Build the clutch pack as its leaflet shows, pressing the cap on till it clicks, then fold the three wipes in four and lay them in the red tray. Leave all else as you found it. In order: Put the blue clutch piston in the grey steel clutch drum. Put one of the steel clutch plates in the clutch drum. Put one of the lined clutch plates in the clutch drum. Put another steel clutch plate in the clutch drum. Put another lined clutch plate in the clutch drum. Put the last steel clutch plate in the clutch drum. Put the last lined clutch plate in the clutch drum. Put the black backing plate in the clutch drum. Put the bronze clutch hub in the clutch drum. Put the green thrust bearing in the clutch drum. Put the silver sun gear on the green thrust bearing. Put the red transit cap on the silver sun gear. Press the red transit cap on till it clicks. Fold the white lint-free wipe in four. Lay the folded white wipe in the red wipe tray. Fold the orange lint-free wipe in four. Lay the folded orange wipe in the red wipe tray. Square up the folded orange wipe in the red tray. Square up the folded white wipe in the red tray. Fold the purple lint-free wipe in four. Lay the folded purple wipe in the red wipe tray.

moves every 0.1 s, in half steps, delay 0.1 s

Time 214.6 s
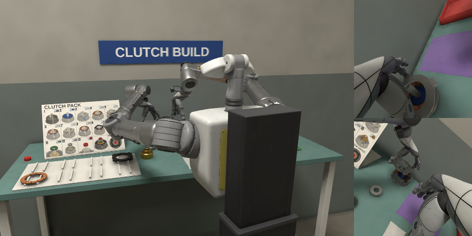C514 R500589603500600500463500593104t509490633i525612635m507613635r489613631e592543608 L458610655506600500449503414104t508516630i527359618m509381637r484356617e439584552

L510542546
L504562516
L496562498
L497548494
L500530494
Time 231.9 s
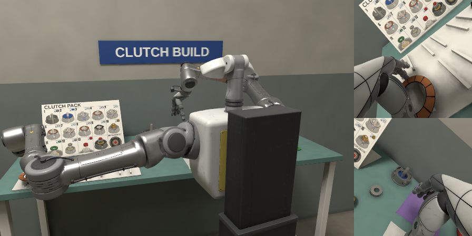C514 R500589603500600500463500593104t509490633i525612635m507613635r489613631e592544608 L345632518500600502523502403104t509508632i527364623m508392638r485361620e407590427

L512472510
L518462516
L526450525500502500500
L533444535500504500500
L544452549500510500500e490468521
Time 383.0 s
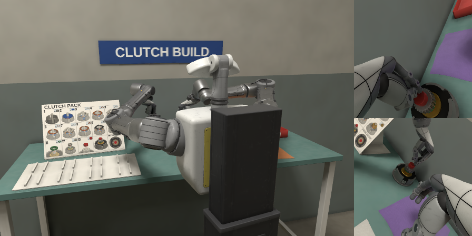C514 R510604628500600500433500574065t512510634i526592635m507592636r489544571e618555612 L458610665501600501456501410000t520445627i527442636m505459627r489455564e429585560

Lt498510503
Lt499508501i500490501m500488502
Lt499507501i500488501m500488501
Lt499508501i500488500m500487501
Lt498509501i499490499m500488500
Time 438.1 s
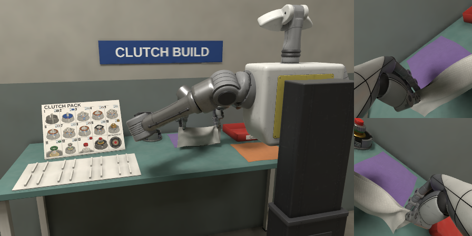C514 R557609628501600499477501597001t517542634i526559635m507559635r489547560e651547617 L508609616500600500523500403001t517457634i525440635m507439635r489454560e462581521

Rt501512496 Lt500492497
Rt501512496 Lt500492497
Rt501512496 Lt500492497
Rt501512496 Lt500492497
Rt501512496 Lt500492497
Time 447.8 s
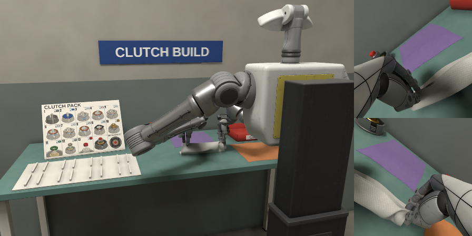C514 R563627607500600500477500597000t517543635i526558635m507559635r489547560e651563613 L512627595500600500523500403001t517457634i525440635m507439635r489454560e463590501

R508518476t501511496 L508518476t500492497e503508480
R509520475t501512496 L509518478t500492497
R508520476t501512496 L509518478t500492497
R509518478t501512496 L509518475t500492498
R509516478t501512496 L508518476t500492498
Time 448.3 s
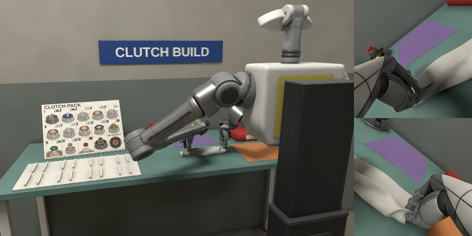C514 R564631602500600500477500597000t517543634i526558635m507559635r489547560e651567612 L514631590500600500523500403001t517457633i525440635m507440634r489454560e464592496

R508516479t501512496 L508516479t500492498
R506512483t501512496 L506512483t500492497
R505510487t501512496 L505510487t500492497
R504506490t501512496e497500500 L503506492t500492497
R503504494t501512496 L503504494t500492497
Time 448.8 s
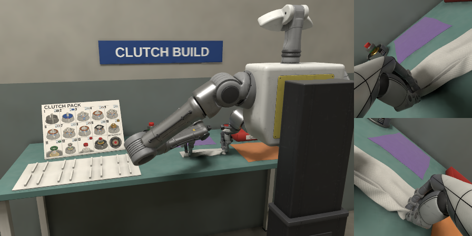C514 R565636597500600500477500597000t517543634i526558635m507559635r489547560e650571610 L515636585500600500523500403001t517457634i525440635m507439635r489454560e465594491

Rt501512496 Lt500492497
Rt501512496 Lt500492497
Rt501512496 Lt500492497
Rt501512496 Lt500492497
Rt501512496 Lt500492498
R503500497t501511496m499495498 Lt500492498
R503500494t500505498i499499499m500500499r500499502 L502498496t500497499i500501500m500500499r500501502
R504500493t499494499i500508500m500508500r500497507 L504498493t498508500i500493500m500493500r500501506
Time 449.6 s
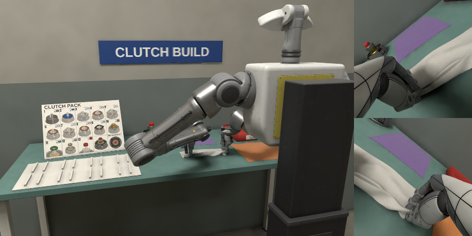C514 R565636597500600500477500597000t517542634i526558635m507559635r489547560e650571610 L515636584500600500523500403001t517457634i525440635m507439635r489454560e465594490

R504500490t498486500i500514500m500514500r500499507 L506500489t498515500i500488500m500488500r501504508
R506500486t497484500i500515500m500514500r500497508 L506500486t497515501i500488500m500488501r500502508
R506500480t498490500i500509500m500508500r500499505 L506500480m500493501r500501506
R508500479i500503500 L508500479
R508500479 L508500479t500501500
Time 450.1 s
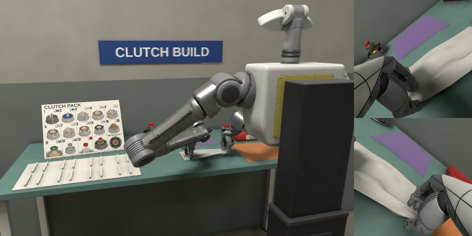C514 R566637594500600500477500597030t515528634i526574635m507574635r489543570e650572610 L516637582500600500523500403029t515472634i525427635m507427635r489457570e465594488

R508500479 L508500479
R506500478 L508498479
R506498478e493502498 L508498479
R506498480 L506498480
R506498483 L505498482
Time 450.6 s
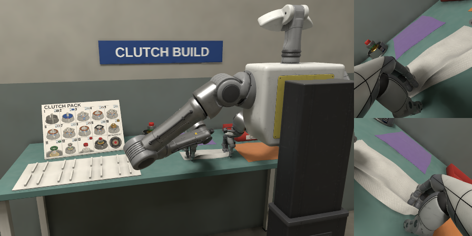C514 R568637588500600500477500597030t515527634i526574635m507574635r489544571e648574608 L517637576500600500524500403030t515472634i525427635m507426635r489457572e466594483

R505500487 L505498487
R504500493 L506498492
R504500496
R503498497
hold
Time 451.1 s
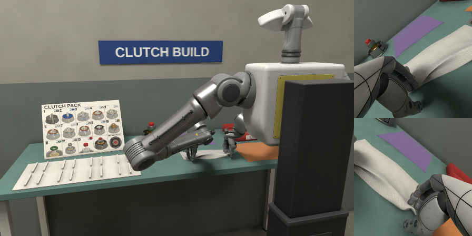C514 R568637586500600500477500597030t515527634i526574635m507574635r489544571e648575608 L518637574500600500523500403030t515472634i525427635m507426635r489457572e466594482

hold
R503496500500498500500t500497500i500503500m500503500 L501496499t500502500i500498500m500498500
R503492500500496500500t499494500i500506500m500506500 L500492500500502500500t499505500i500495500m500495500
R503488500500492500500t499493500i500507500m500507500 L500486503500506500500t499507500i500492500m500492500e484482510
R501484501501488501500 L500482506500510500500t499506500m500494500
R500482503501484501500 L498482510500516500500
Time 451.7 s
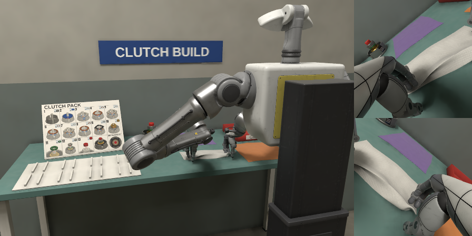C514 R568635586501600500473500596043t514521634i526580635m507580635r489544571e649573609 L517635574500600500521500402042t514478634i525420635m507420635r489457572e463591483

R500484503500478500500 L497482514500522500500
R500488503500472500500e518462516 L498484516500528500500
R498488504500470500500 L498488516500530500500
R498488504500470500500 L497490514501530499500
R500490503499470501500 L498492516501530499500
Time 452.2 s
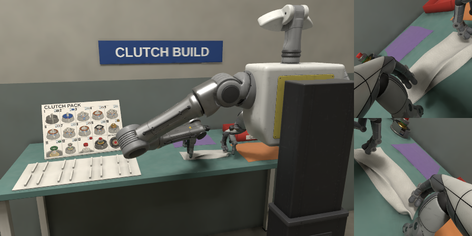C514 R567632587501600500451500587045t514520634i526581635m507582635r489544571e653564613 L516632578500600500498500400046t514480634i525418635m507418635r489457572e457581486

R500492503499470501500 L498492516500530500500
R500492503499470501500 L498492516500530500500
R498492504500470500500e521466510 L498492516501530499500
R498492504500470500500e518462510 L498490516501532499500
R497492503499470501500e518466507 L498490516500532500500
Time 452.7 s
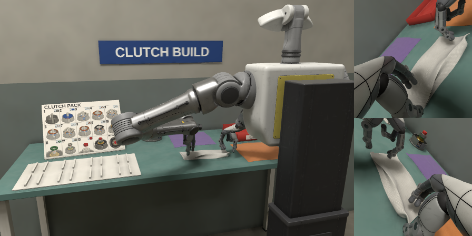C514 R566630588501600501429500570045t514520634i526581635m507582635r489544571e658556615 L515630583500600500469500405046t514480634i525418635m507418635r489457572e452570490

R500492503499470501500 L500492514500530500500
R500492503499470501500 L501492516500530500500
R498492504499470501500 L498492516500530500500
R498492504500470500500 L498490516500530500500
R498492504500470500500 L497490514500530500500
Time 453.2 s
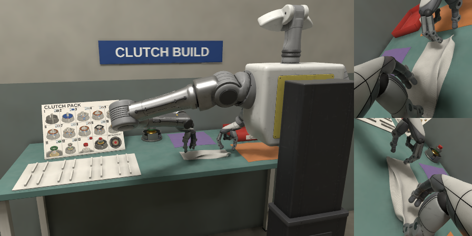C514 R565629589501600500413501550045t514520634i526581635m507582635r489544571e662550616 L515629587500600500446500416046t514480634i525418635m507418635r489457572e450561496

R500492503499470501500e510464504 L498492516499530499500
R500492503499470501500e504462504 L498492516499530499500
R499490501499470501500 L498490516500530500500
R498492504500470500500 L498490516500530500500
R498492504500470500500 L498490516500530500500
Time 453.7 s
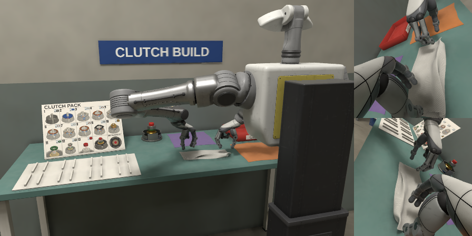C514 R564627590500600500403500524045t514520634i526581635m507582635r489544571e663541617 L514627592500600500425500434046t514480634i525418635m507418635r489457572e449552505

R497492503500470500500 L500490517500530500500
R499492501499470501500 L500492517500530500500
R499492501499470501500 L500492514500530500500
R500492503500472500500 L500490514500528500500e509498538
R500492503500474500500 L501492513499526501500e509502536
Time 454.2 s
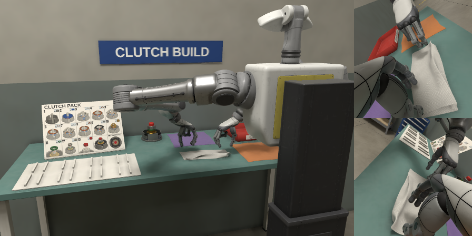C514 R563625592500600501400500493045t514520634i526582635m507582635r489544571e659529618 L513625596500600500408501460046t514480634i525418635m507418635r489457572e450549515

R500494503500480500500 L500494511499522501500e509504533
R501496501500484500500 L501494507500516500500
R501496499500488500500 L501494504500512500500
R501496499500494500500
L503496500500502500500
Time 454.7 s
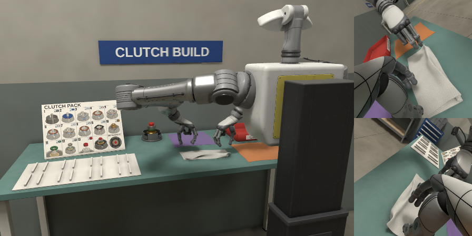C514 R563624593500600501403500477045t514520634i526582635m507582635r489544571e655522617 L512624599500600500403500476046t514480634i525418635m507418635r489457572e451549520

hold
L503498500
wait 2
R500498497 L504498499
R496500496 L508500500
R490502496 L514500503
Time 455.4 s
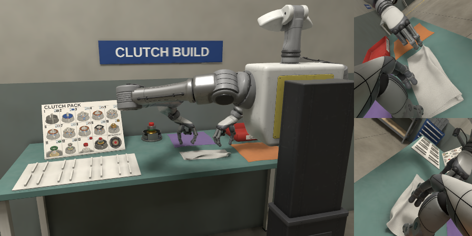C514 R562624593500600501403500477045t514520634i526582635m507582635r489544571e655522617 L512624599501600500403501476046t514480634i525418635m507418635r489457572e451550520

R485502493 L518502505
R478504491 L525504506
R472506488500498500500 L531506509
R468506489 L535506511
R465506486 L538506511
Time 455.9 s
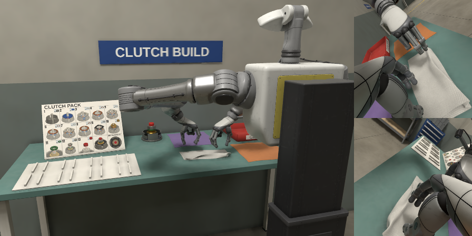C514 R557625591500600500403501476045t514520634i526582635m507582635r489544571e649524617 L518625601501600500403501476046t514480634i525418635m507418635r489457572e453552524

R465506486 L541508511
R465508486 L539508512
R466512488 L538512511
R468516489 L537516509
R470518492 L534518506
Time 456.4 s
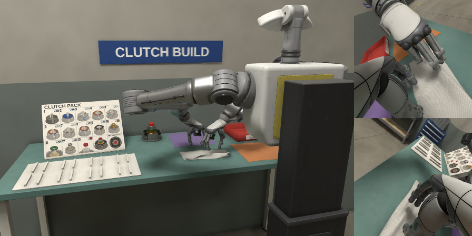C514 R547628588501600500403501476045t514520634i526582635m507582635r489544571e639527616 L527628605500600500403500476046t514480634i525418635m507418635r489457572e456557530

R476520492 L530518505
R483518494 L524516502
R487514495 L518512499
R493508496 L513508499
R497504497 L508504500
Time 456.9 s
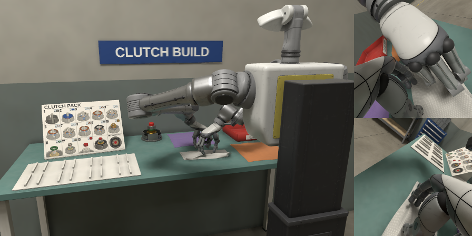C514 R540634587501600500403501476045t514520634i526582635m507582635r489544571e633533615 L534634606501600500403500476046t514480634i525418635m507418635r489457572e460562534

hold
R501500499 L504498499
L503498497
hold
hold
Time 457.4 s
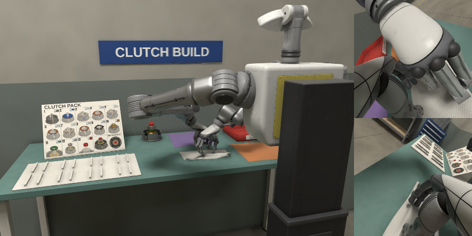C514 R540634587500600500403501476045t514520634i526582635m507582635r489544571e632533615 L535634606501600500403501476046t514480634i525418635m507418635r489457572e460562534

L501500499
R503502497 L501502499
R503508497 L504508499
R501510499 L504512499
R503512500 L503512497
R503512497 L501510499e504502507
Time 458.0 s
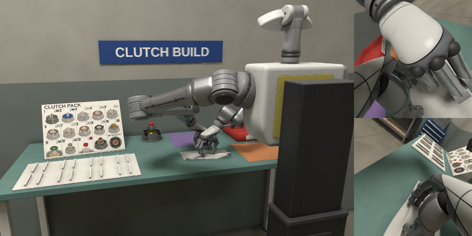C514 R540636587500600500403500476045t514520634i526581635m507582635r489544571e632535615 L535636606501600500403501476046t514480634i525418635m507418635r489457572e460564534

R503510497 L501508499
R501506499 L501504499
L503502497
Ri500501501m500500501
hold
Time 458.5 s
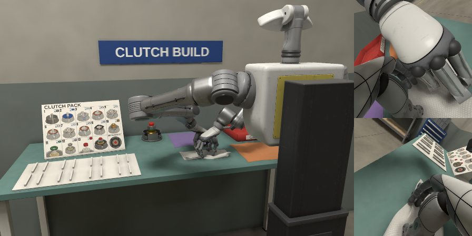C514 R539638586500600500403500476045t514520634i526581635m507581635r489544571e633537615 L535638606501600500403501476046t514480634i525418635m507418635r489457572e461564535

Rm500501501
Ri499500500
Rt500501501i499496500m500499501 Lt500497500i500501500m500502500
Rt501504500i499493499m500495500 Lt501494500i500504500m500505500
Rt501508500i500490499m500492500 Lt502490500i500508500m500508500
Rt502510500i500494500m500489500 Lt502488500i500510500m500511500
Rt501509500i500496500m500495500 Lt500497499i500501500m500501499
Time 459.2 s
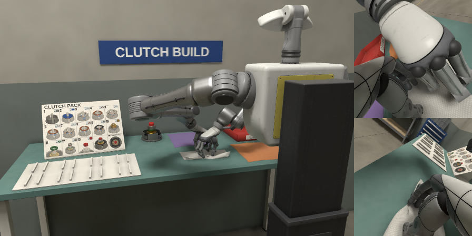C514 R539638586500600500403500476033t514525634i526574635m507575635r489544571e632537615 L535638606500600500403500476035t514475635i526424635m507424635r489457572e461564535

Rt501503500i500495500m500495500 Lt501493498i500502499m500503499r500500498
Ri500498500m500499500 Lt501488497i499505499m500505498r500500497
Rt500504499i500498499m500497499 Lt501488498r500500497
Rt501509498i499497499m500495499r500500497 Lt500492499r500500497
Rt501510498i499495499m500494499 Lt499497500m500502500r500500497
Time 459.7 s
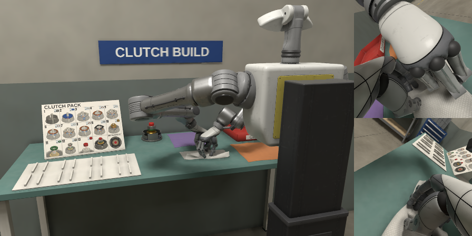C514 R540638587500600500403500476022t515531634i526570635m507570635r489544571e632537615 L535638606501600500403501476015t517462632i525430635m507432634r489457569e461564535

Rt500508498m500496499r500500497 Lt499497500i500503500m500502500r500500497
Rt500505499i500497500m499497499r500500497 Lt499497499m500502500r500500497
Rt500504499i500497499m499497499r500500497 Lt500496499i500503500m500503500r500499497
Rt499503499r500501497 Lt500497499i500503499m500503500r500499497
Rt499500500i500499500m500499500r500501497 Lt499498500r500499497
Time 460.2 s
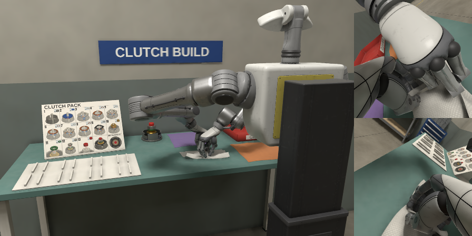C514 R540638586500600500403500476008t517540632i525565634m506564634r489544566e632537615 L535638606501600500403501476010t517459632i525433635m507434634r489456564e461564534

Rt499498501i500501501r500501497 Lt499500500i500502500
Rt499497501m501501501r500501498 Lt499501500i500500501m500501500r500498499
Rt499497501r500500501 Lt499502501r500499501
Rr500500503 Lt499502501m500500501r500500502
Rr500499504 Lt499502501i501499500r500501503
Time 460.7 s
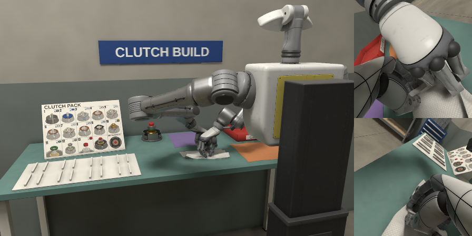C514 R540638586500600500403500476011t516537633i525565635m507565634r489545563e632537615 L535638606501600500403501476011t517461633i525434635m507435634r489454562e461564534

Rt499498501 Lr500501504
Rt499500500r500499503 Lt499500500i501500500m500501500r500501504
Rt500505499i500498500m499497500r500500501 Lt500495499i500502500m500503499r500501502
Rt500508498i500496499m499496499r500501497 Lt500492498i499504499m500504498r500499498
Rt500508498m500496499r500500497 Lt500493498r500500497
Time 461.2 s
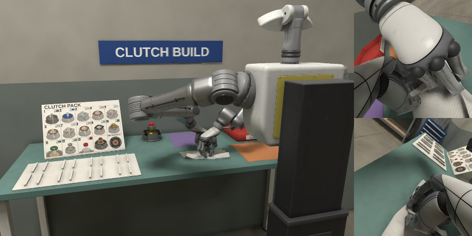C514 R540638586500600500403500476010t517538633i525564635m507564635r489544567e632537615 L535638606501600500403501476010t517461633i526435635m507436635r489456567e461564535

Rt500507498i500497499m500496499r500501497 Lt500493498m500504499r500499497
R504498499t500506499r500501497 Lt500494498r500499497
Rt500505499i499497500 Lt500496499i500502500r500499497
Rt500505499m500497499r500501497 Lt500497499
Rt500505498i499496499m500496499r500501498 L501498499t500497499r500499498
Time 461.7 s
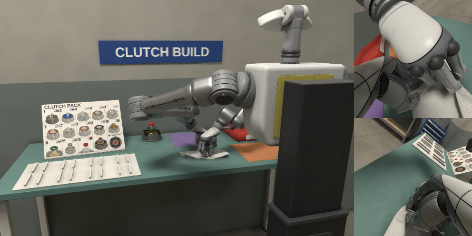C514 R540638586500600500403500476003t517542633i525562635m506561634r489546562e633537615 L535638606501600500403501476002t518456632i525437634m507439634r489454561e461564534

Rt500506498 L501498499t500496499i500502500m500502500
Rt500506498i500496499 Lt500496499
Rt500506498 Lt500496499i500503499
Rt500506498 Lt500495499m499503499
Rt500506498m500496499 Lt500495499
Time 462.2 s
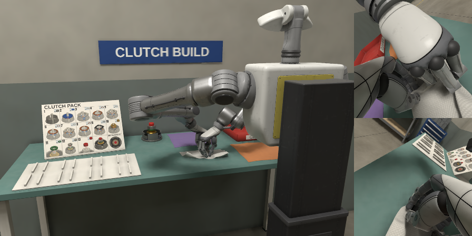C514 R540638587500600500403500476002t517542633i525561635m507560634r489546560e633537615 L535638606501600500403501476002t518456632i525438634m507439634r489453560e461564534

Rt500506498 Lt500495499
Rt500506498 Lt500495498i499503499m500503499
Rt500507498i499496499 Lt500495498
R501498499t500507498 Lt500495498
Rt500507498 L501496499t500495498
R503496497t500507498 L503492497t500495498
R503494497t500507498 L504490496t500495498
R503492494t500507498m500496498 L506492492t500495498
R504494490t500507498 L505494487t500495499
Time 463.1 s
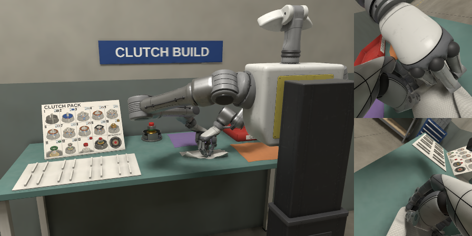C514 R540637586500600500403500476001t517543633i525560635m507560635r489546560e633537615 L535637606501600500403501476001t518456633i525438634m506440634r489453560e460563534

R506496489t500506498i499496499 L505496485t500495499
R506498489t500506498 L505498485t500495499
R504498490t500506498 L506498486t500495498
R503498492t500506498m499496498e493496498 L504498490t500495498i500504499
Rt500506498 L504498493t500495498
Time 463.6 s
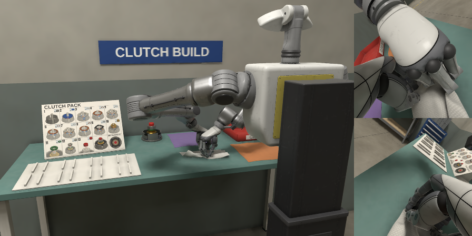C514 R540637584500600500403501476000t518544633i525560635m507559635r489546560e633537615 L536636603501600500403501476001t518456633i525438634m506440634r489453560e459563532

R503498497t500506498 Lt500495498
R503498497t500506498 Lt500495498
Rt500506498 Lt500495498
Rt500506498 Lt500495499m500503499
Rt500506498 Lt500495499
Rt500506498 Lt500494498
Rt500506498 Lt500494498
Rt500506498 L503498497t500494498m500504498
Rt500506498 L503498497497500500500t500494498
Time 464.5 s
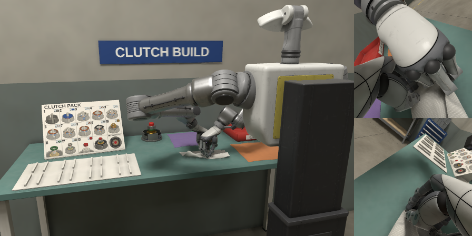C514 R540636584500600500403500476000t518544633i525560635m507559635r489546560e633536615 L536636602501600500403501476000t518456633i526439634m507440635r489453560e459563532

Rt500506498 Lt500494498
Rt500506498 L501496499493500498500t500494498
Rt500506498 L501496499489500497500t500494498
Rt500506498 L503498497486500497500t500494498
Rt500506498 L504498496483502497500t500494498
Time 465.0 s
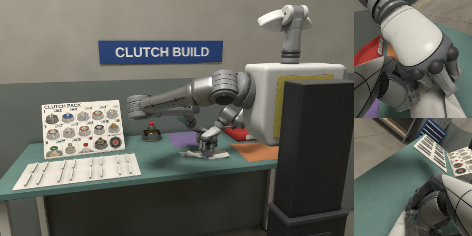C514 R540636584500600500403501476000t518544633i525560635m506559635r489546560e633536615 L536636602503600492403501476000t518456633i526439634m507440634r489453560e460563534

Rt500506498 L504496493479500495500t500494498
Rt500506498 L506496489478500494500t500494498
Rt500506498 L505498487479500495500t500494498
Rt500506498 L505498487480500497500t500494498
Rt500506498 L504498490483500497500t500494498
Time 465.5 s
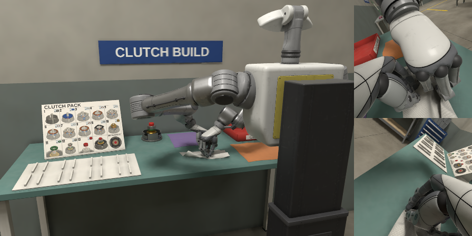C514 R540636584500600500403501476000t518544633i525560635m506559635r489546560e633536615 L537636599507597475403501476000t518456633i526439634m507440634r489453560e462563538

Rt500506498 L504498493489500497500t500494498
Rt500506498 L503498494493500498500t500494498
Rt500506498 L503498494494500500500t500494498
Rt500506498 Lt500494498
Rt500506498 Lt500494498
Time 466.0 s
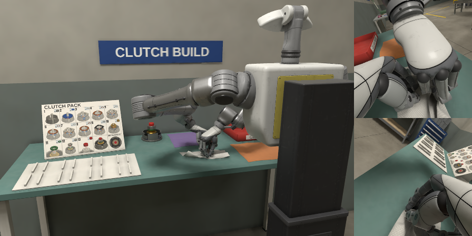C514 R540636584500600500403500476000t518544633i525560635m506559635r489546560e633536615 L537636597508594467403500476000t518456633i526439634m507440634r489453560e463564540

Rt500506498 Lt500494498
Rt500506498 Lt500494498
Rt500506498 Lt500495498
Rt500506498 Lt499501499i500499500m500499499r500501503
Rt500506498 Lt498510501i500492501m500491501r500501505
Rt500506498 Lt497516501i500488501m500487501r500503508
Rt500506498 Lr500501506
Rt500506498 Lm500494500r500501506
Rt500506498 Lr500501504
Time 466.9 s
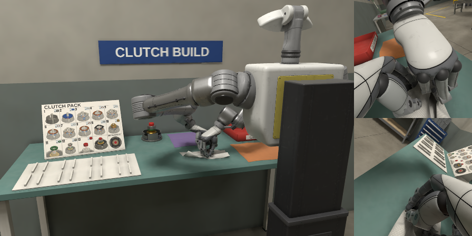C514 R540636584500600500403500476000t518544633i525560635m506559635r489546560e633536615 L537636597508594467403500476025t515469634i526428635m507429635r489456568e463564540

Rt500506498
Rt500506498
Rt500506498 L501492501
Rt500506498 L501486504
Rt500506498 L500482511506504500500
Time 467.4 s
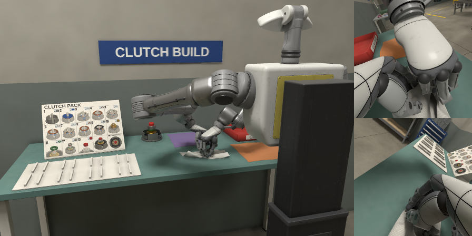C514 R540636584500600500403500476000t518544633i525560635m506559635r489546560e633536615 L537635598509594467403500476029t515472634i526426635m507426635r489457571e463564540

Rt500506498 L498482516511508500500
Rt500506498 L498486516517510503500
Rt500506498 L498490516520512503500e501490507
Rt500506498 L497492517523514503500
Rt500506498 L497492517523514503500
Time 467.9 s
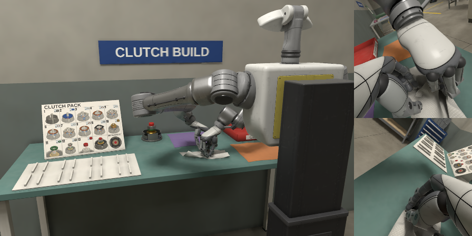C514 R540636584500600500403500476000t518544633i525560635m506559635r489546560e633536615 L535632603504598481401502486029t515472634i526426635m507426635r489457571e463561541

Rt500506498 L498494513518512502500
Rt500506498 L500494511516508502500
Rt500506498 L501496507510504502500
Rt500506498 L500496503506504500500
Rt500506498 L501498501503502500500
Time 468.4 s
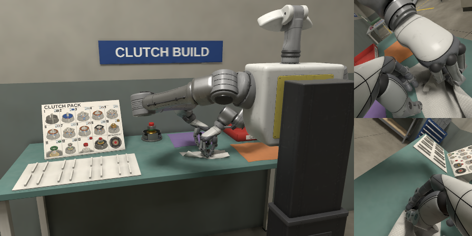C514 R540636584500600500403500476000t518544633i525560635m506559635r489546560e633536615 L535631606502600492400502493029t515472634i526426635m507426635r489457571e463561540

Rt500506498 L501498499
Rt500506498 L503498497
Rt500506498
Rt500506498
Rt500506498 Lt499505502i499493502m499505497
Rt500506498 Lt497517503i497480503m498518484
Rt500506498 Lt495529501i496469501m499527463
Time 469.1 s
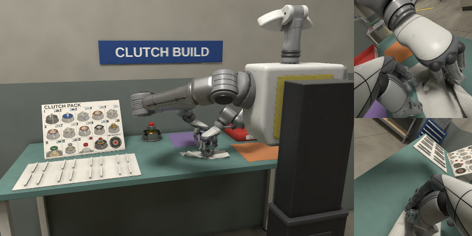C514 R540636584500600500403500476000t518544633i525560635m506559635r489546560e633536615 L535631607502600493400502493037t514479636i525418638m506434630r489457571e463561540

Rt500506498 Lt495531498i493470497m501520453
Rt500506498 Li494482496m501508468
Rt500506498 Lt498510497i495492497m501500483
Rt500506498 Li498497499m500499494
Rt500506498
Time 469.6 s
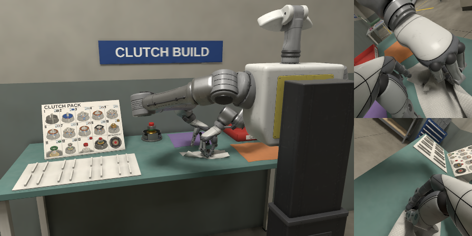C514 R540636584500600500403500476000t518544633i525560635m506559635r489546560e633536615 L535631607502600493400502493072t509509633i516388634m507453581r489457571e463561540

Rt500506498 Lt500501500
Rt500506498 Lt501495501i500502501
Rt500506498 Lt502491501i500505501
Rt500506498 Lt502489501i500508501
Rt500506498 Lt502490500i500509500
Rt500506498 Lt502490500i500510500
